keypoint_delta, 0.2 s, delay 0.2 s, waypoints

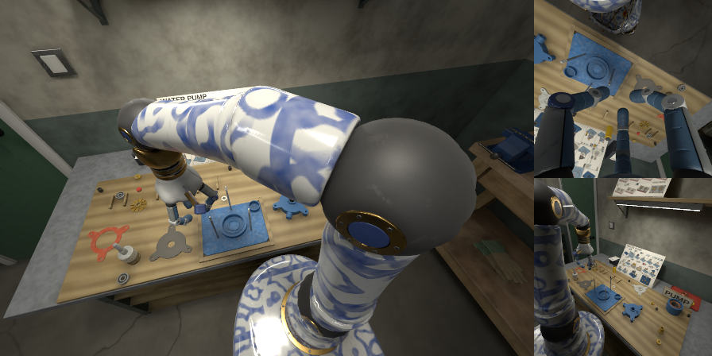R -180 443 268, 0 100 1, -98 0 -21, 30, tips 0 -30 144, 17 10 143, -17 10 143. Base. Camera 704, 0 77 64, 100 0 0

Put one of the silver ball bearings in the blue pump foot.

R407529469516500505481499490t500498502i511507504m489506504 B500500500
